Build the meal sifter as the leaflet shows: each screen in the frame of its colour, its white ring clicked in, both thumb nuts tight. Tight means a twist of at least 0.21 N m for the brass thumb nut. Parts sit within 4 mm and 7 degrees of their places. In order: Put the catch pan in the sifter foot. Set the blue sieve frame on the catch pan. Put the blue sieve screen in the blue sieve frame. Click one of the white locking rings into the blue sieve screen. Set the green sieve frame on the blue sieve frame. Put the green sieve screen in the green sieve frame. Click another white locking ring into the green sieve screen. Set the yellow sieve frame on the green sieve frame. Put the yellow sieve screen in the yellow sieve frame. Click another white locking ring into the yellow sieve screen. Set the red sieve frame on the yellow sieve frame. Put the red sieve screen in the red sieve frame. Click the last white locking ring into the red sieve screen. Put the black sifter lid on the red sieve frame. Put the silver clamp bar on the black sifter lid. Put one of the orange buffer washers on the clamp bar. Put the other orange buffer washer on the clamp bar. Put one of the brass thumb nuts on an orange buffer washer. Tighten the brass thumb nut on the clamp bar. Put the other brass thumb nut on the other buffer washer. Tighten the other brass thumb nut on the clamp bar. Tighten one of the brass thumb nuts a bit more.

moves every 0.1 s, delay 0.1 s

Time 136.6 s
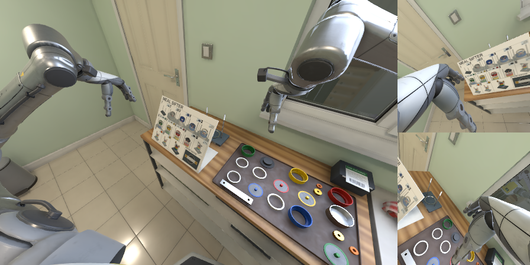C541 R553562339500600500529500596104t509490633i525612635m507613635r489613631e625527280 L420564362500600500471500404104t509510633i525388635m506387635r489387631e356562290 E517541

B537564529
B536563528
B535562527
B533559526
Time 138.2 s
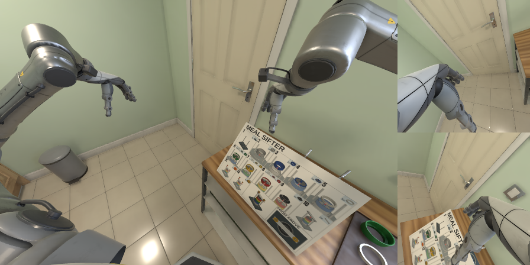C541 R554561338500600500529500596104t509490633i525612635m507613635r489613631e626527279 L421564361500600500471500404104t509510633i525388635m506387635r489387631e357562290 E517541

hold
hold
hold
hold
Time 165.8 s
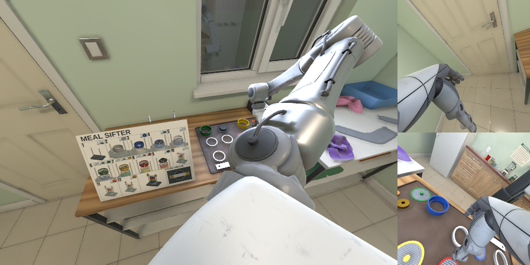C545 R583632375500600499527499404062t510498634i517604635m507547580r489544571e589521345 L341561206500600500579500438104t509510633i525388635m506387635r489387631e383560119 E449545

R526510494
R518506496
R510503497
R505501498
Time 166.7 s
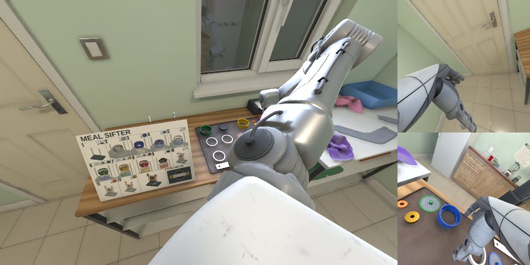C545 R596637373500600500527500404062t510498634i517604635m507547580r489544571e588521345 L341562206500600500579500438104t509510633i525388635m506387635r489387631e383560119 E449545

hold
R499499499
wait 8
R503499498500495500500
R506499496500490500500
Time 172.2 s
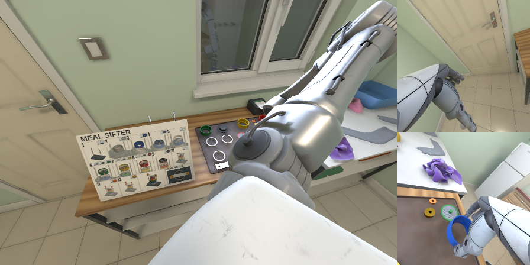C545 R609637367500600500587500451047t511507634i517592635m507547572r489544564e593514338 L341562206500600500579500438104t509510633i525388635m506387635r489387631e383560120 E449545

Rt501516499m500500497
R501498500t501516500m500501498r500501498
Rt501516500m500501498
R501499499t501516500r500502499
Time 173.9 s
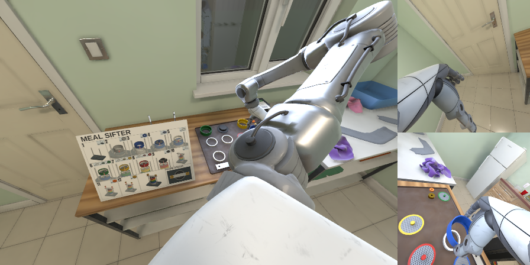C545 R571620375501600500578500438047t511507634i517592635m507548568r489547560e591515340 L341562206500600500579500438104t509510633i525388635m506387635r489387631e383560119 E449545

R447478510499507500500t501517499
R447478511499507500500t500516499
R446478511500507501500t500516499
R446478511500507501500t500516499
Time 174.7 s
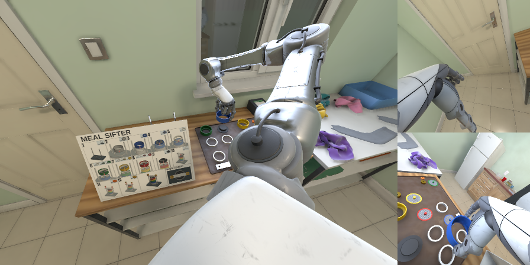C545 R526602384500600500565499424047t511507634i517592635m507548568r489547560e574525358 L341562206500600500579500438104t509510633i525388635m506387635r489387631e384561119 E449545

R447478510500506500500t500516499
R447478510501506500500t500516499
R447478510501507500500t500516499
R448478510500507501500t500516500
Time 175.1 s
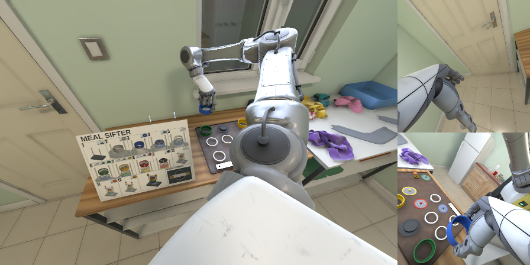C545 R503592389501600500557499418047t511507634i517592635m507548568r489547560e558528366 L341562206500600500579500438104t509510633i525388635m506387635r489387631e384560119 E449545

R448479510500506501500t500516500e452500512
R447480509501506500500t500516499e448493508
R446482505501508500500t500517499e448492505
R445487499501509501500t500517499e451498503
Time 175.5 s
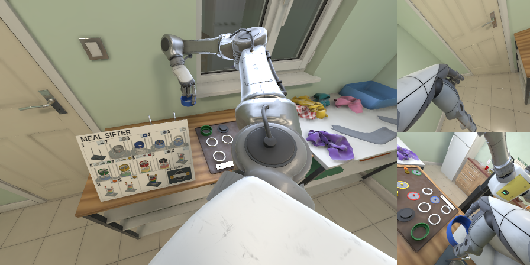C545 R481584393501600499549499413047t511507634i517592635m507548568r489547560e538528371 L342562205500600500579500438104t509510633i525388635m506387635r489387631e384560119 E449545

R445496491501511501500t500516499
R448505483501512501500t500516499
R454518480501511501500t500516499
R464534481501510501500t500516499
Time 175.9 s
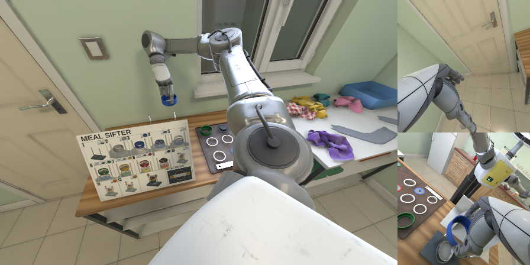C545 R458583389501600500534499406047t511507634i517592635m507548568r489547560e520528372 L342562205500600500579500438104t509510633i525388635m506387635r489387631e384560119 E449545

R477547486500507501500t500516499
R489554492500504501500t500516499
R497558497t500516500
R501559499t500516500
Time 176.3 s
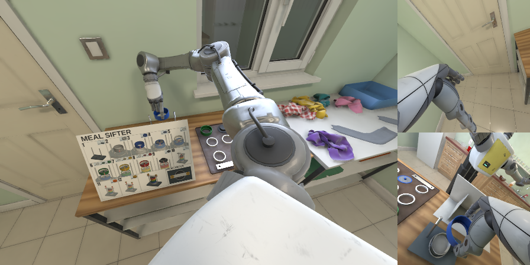C545 R449603384501600500526500403047t511507634i517592635m507548568r489547560e513538373 L342562205500600500579500438104t509510633i525388635m506387635r489387631e384560119 E449545

R502555499t500516499
R502548499t500517499
R501538499t500517499e492520498
R502528500t500516499e493514498
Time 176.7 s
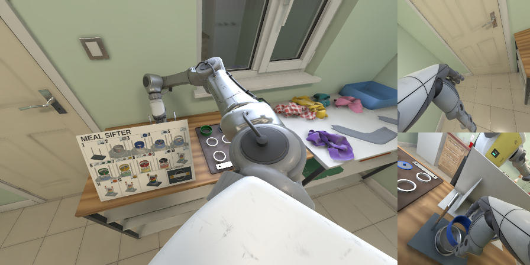C545 R449625384501600500526499403047t511507634i517592635m507548568r489547560e510550373 L342562205500600500579500438104t509510633i525388635m506387635r489387631e384560119 E449545

R501518499t500516499
R501509500t500516499
R501504499t500516499
Rt500516499
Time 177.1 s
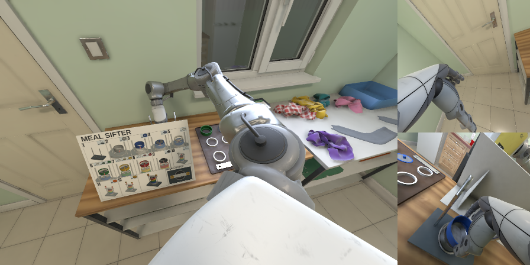C545 R449633384500600500526500403047t511507634i517592635m507548568r489547560e508554372 L342562205500600500579500438104t509510633i525388635m506387635r489387631e384561119 E449545

Rt500516499
Rt500516499
Rt500516500
Rt500516500
Rt500516499
R502499500t500517499
Rt500517499
Rt500516499
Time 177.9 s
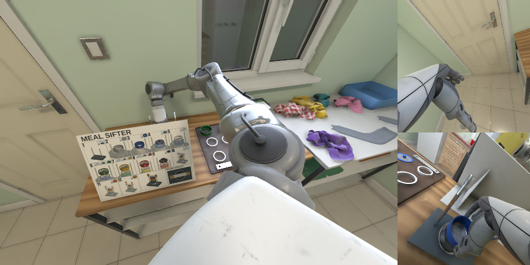C545 R449633384500600500526500403047t511507634i517592635m507548568r489547560e509554372 L342562205500600500579500438104t509510633i525388635m506387635r489387631e384561119 E449545

Rt500516499
Rt500516499
Rt500516499
Rt500516499
Rt500516499
Rt500516499
Rt500516500
Rt500516500
R501501500t500516499
R501503500t500517499
R502504500t500517499
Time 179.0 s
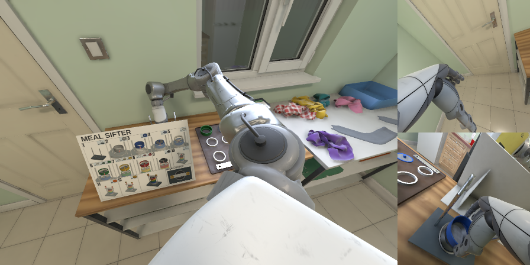C545 R449633384500600500526500403047t511507634i517592635m507548568r489547560e509554372 L342562205500600500579500438104t509510633i525388635m506387635r489387631e384561119 E449545

R501503500t500516499
R501503499t500516499
R501504499t500516499
R501504500t500516499
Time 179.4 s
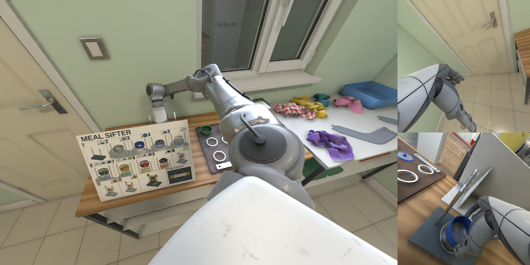C545 R449635384500600500526500403047t511507634i517592635m507548568r489547560e508555372 L342562205500600500579500438104t509510633i525388635m506387635r489387631e384561119 E449545

R501504500t500516499
Rt500516499
Rt499516500
Rt499516500
Rt499516500
Rt500514500i501488500
Rt500505500i500496500
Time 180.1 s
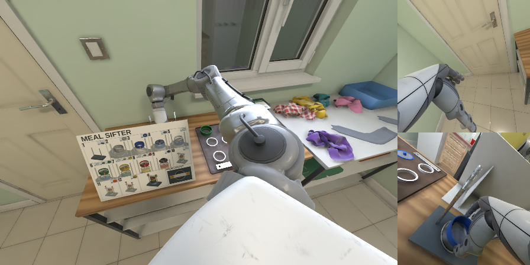C545 R449636384500600500526500403048t511506634i517593635m507548568r489547560e508556372 L342562205500600500579500438104t509510633i525388635m506387635r489387631e384561119 E449545

Rt500499500i500501500
hold
Rt500499500
Rt500499500i500501500
Rt500498500i500502500
Rt499494500i500508500m500499503r500499503
Rt499494500i500508500m500499507r500499505
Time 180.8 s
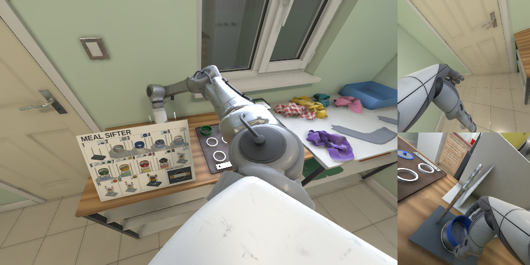C545 R449637384500600500526500403052t511504634i516595635m507548568r489547560e508556372 L342562205500600500579500438104t509510633i525388635m506387635r489387631e384561119 E449545

Rt500497500m500499509r500499506
Ri500501500m500499508r500499506
R501497499m500500506r500499505
R501493499t500501500r500498504
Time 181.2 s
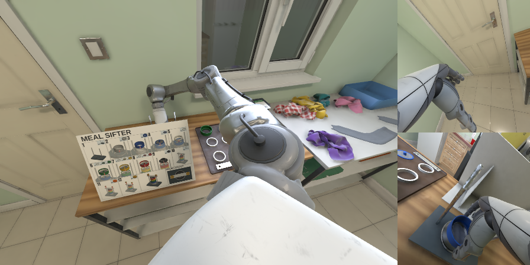C545 R449637384500600500526500403059t510499634i516602635m507546577r489545567e508556372 L342562205500600500579500438104t509510633i525388635m506387635r489387631e384561119 E449545

R501484500r500498503
R501474500t500502500i500498500
R501461499t501505500i500494500
R501451499t501508500i500491500
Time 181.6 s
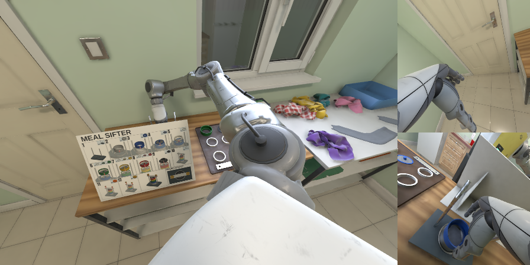C545 R449629384500600500526500403057t510501634i516601635m507547580r489543571e509553372 L342562205500600500579500438104t509510633i525388635m506387635r489387631e384561119 E449545

R501446499t502510500i500489500
R502446500t502511500i500489500
R505447501t502511500i500489500
R510448503t502511500i500489500
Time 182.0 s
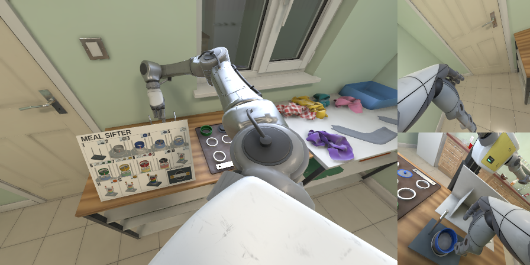C545 R449606384500600500526500403039t512513634i516587635m507547580r489543571e513542373 L342562205500600500579500438104t509510633i525388635m506387635r489387631e384561119 E449545

R522454509t502509500i500489500e515475498
R534463513499501500500t501507500i500489500e522480499
R543474517t501506500i500493500
R548485518500501499500t501507500i500495500
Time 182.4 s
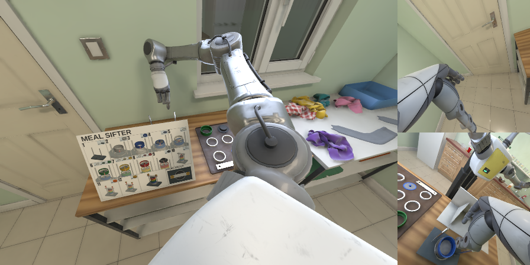C545 R460588388499600500525500403021t514523634i517574635m507547580r489543571e521531373 L342562205500600500579500438104t509510633i525388635m506387635r489387631e384560119 E449545

R552494516500501499500t500499500i500498500
R553501512t500503499i501493498m500500499r500500499
R553508504t500500501i500498500m500500501r500501500
R550515496500501499500t500503500m500500501
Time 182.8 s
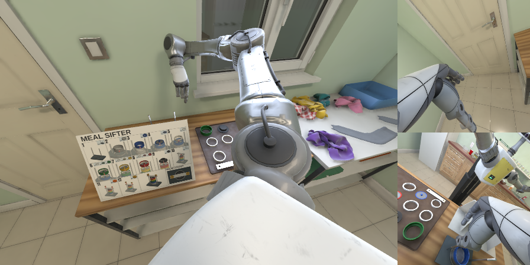C545 R481586395499600500524500403015t515527633i517569635m507547579r489543571e537529371 L342562205500600500579500438104t509510633i525388635m506387635r489387631e384560119 E449545

R547522488t500503501r500500501
R543527482t500503500i499499500
R541529479t501508498i501492498m500500498r500500498
R540530478t500502500i499500500m500501500r500500499
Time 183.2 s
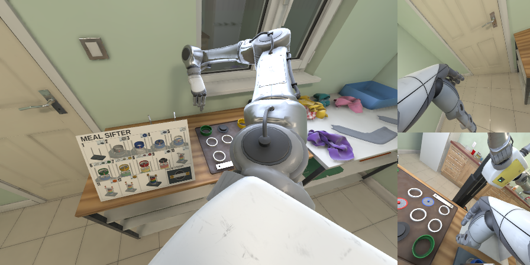C545 R500597389500600501523500403012t515530634i517569635m507547580r489543572e555528367 L342562206500600500579500438104t509510633i525388635m506387635r489387631e384560119 E449545

R539530478r500500501
R539530478i499504501m500500501r500500501
R539529478
R540529478
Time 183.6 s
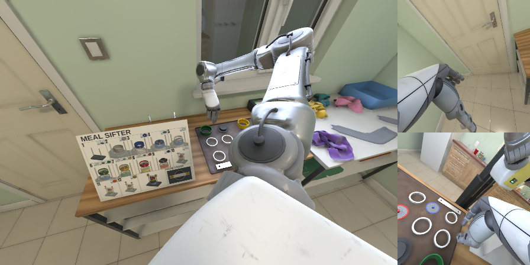C545 R517610381500600501523500403011t515531634i516569635m507547580r489544571e568528362 L341562206500600500579500438104t509510633i525388635m506387635r489387631e384560119 E449545

R540529478
R540530477
R539530477
R538529478
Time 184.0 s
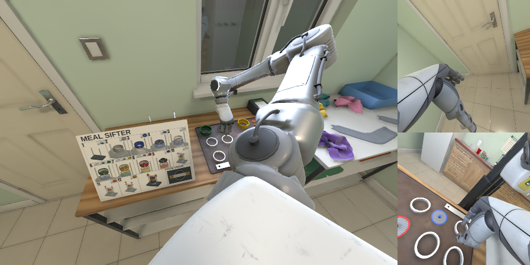C545 R533623371500600500523500403011t515531634i516569635m507547580r489544571e578526356 L341562206500600500579500438104t509510633i525388635m506387635r489387631e384560119 E449545

R536526481
R531522483
R524516486
R517512490
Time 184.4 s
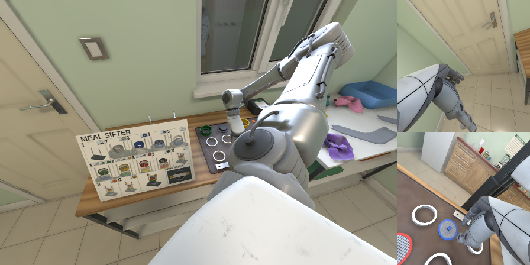C545 R547634364500600500523500403011t515531634i516569635m507547580r489544571e582524352 L341562206500600500579500438104t509510633i525388635m506387635r489387631e383560119 E449545

R510507494
R506503496
hold
R501500499
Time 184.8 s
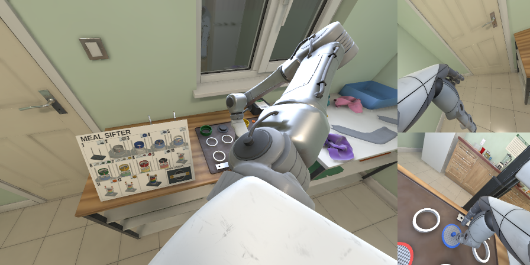C545 R551637362500600500523500403011t515531634i516569635m507547580r489544571e583524351 L341562206500600500579500438104t509510633i525388635m506387635r489387631e384560119 E449545

hold
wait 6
R501511499
R501522499
R501524500
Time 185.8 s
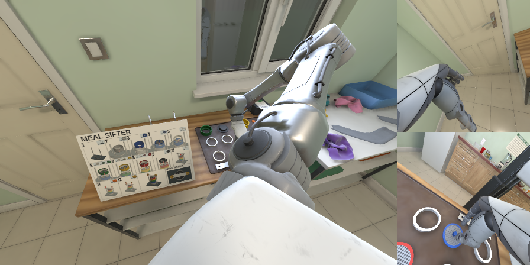C545 R551641362500600500523500403011t515531634i516569635m507547580r489544571e583525352 L341562206500600500579500438104t509510633i525388635m506387635r489387631e383560120 E449545

R500519500
R500513499e492506507
R500508499
R500503499
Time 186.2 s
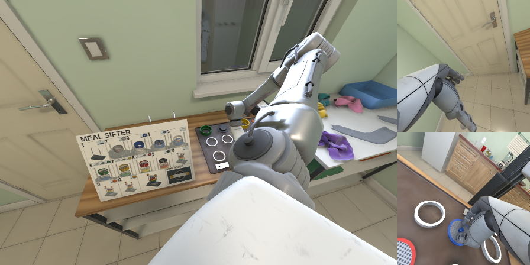C545 R551648362500600500523500403011t515531634i516569635m507547580r489544571e579530356 L341562206500600500579500438104t509510633i525388635m506387635r489387631e383560119 E449545

hold
Ri500501500
Rt500501500i500502500
hold
R501499499
R501498499t500501500
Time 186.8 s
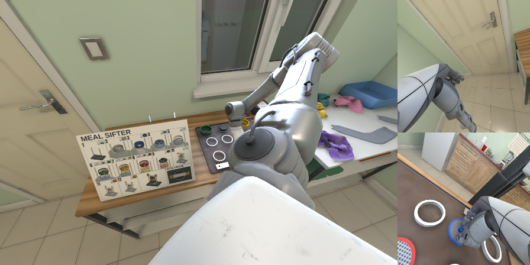C545 R551649362500600500523500403011t515531634i517569635m507547580r489544571e579530356 L341562206500600500579500438104t509510633i525388635m506387635r489387631e384560119 E449545

hold
hold
Rt501502500i500499500
Rt501505500i500496500
Rt501505500
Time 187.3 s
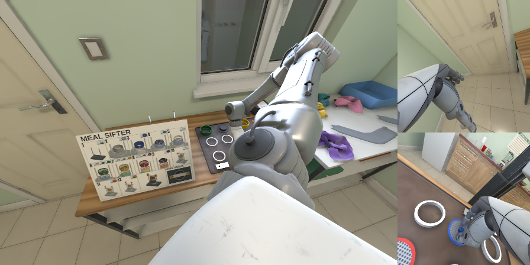C545 R551648362500600500523500403010t516533634i517569635m507547580r489544571e579529356 L341562206500600500579500438104t509510633i525388635m506387635r489387631e384560119 E449545

Rt501505500i500496500
Rt501505500i500496500
Rt501504500i501496500
Rt501505500i501496500
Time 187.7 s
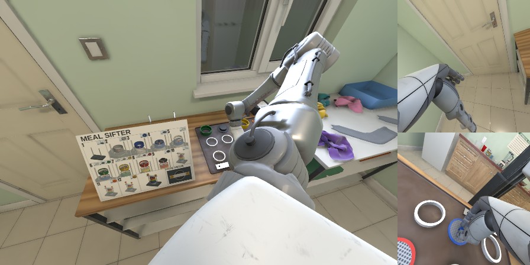C545 R551648362500600500523500403001t517538635i517565635m507547580r489544571e579529356 L341562206500600500579500438104t509510633i525388635m506387635r489387631e384560119 E449545

Rt500503499i500498499
Rt501507497i501494497m500500498r500500498
Rt501510496i501491496m500500496r500500497
Rt501509497r500500497
Rt501509497i501491498m500500497r500500497
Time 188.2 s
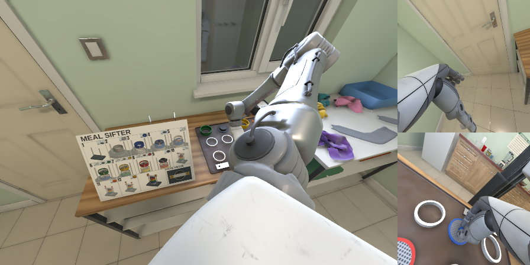C545 R551648362500600500523500403000t517540634i517564635m507547578r489544569e579529356 L341562206500600500579500438104t509510633i525388635m506387635r489387631e384560119 E449545

Rt500509497m500500497r500500497
Rt500509497m500500497r500500497
Rt500509497m500500497r500500497
Rt501509497m500500497r500501497
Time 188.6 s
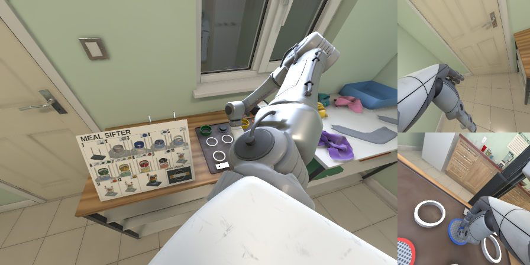C545 R551648362500600500523500403000t517540634i517563635m507547574r489544566e579530356 L341562206500600500579500438104t509510633i525388635m506387635r489387631e384560119 E449545

hold
Rt501509497m500500497r500501497
hold
Rt500509497m500500497r500501498
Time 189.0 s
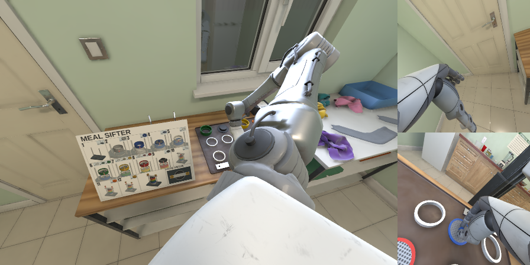C545 R551648362500600500523500403000t517540634i517563635m507547571r489545562e579529356 L341562206500600500579500438104t509510633i525388635m506387635r489387631e384560119 E449545

hold
R500498500
R501496500t500509497m500501499r500501499
R501492499
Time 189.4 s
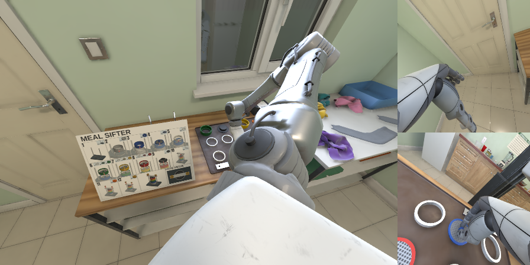C545 R551648362500600500523500403000t517540634i517563635m507548569r489546561e579529356 L341562206500600500579500438104t509510633i525388635m506387635r489387631e384560119 E449545

R500485499
R500479499
R501479499
R501482499
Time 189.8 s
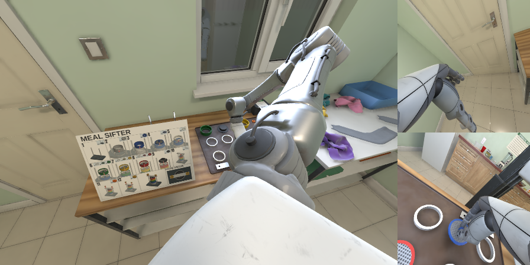C545 R551641362500600500523500403000t517540634i517563635m507549568r489547560e581526353 L341562206500600500579500438104t509510633i525388635m506387635r489387631e384560119 E449545

R500489500t500508498
R500495499t500508498
R500498499t500508498
Rt500509497
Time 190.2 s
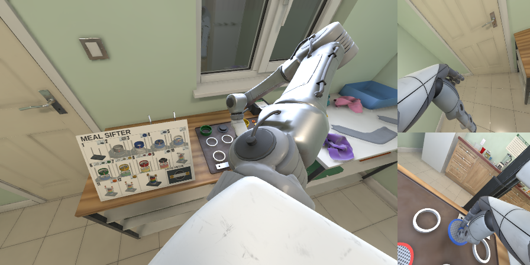C545 R551637362500600500523500403000t517540634i517563635m507549568r489547560e583524351 L341562206500600500579500438104t509510633i525388635m506387635r489387631e384560119 E449545

hold
hold
R494494503
R486487508
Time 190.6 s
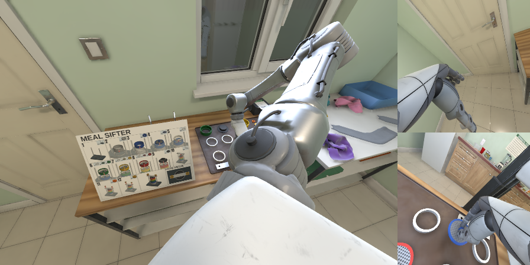C545 R551637362500600500523500403000t517540634i517563635m507549568r489547560e583524351 L341562206500600500579500438104t509510633i525388635m506387635r489387631e383560119 E449545

R477480512
R470476516
R463471519
R460468521
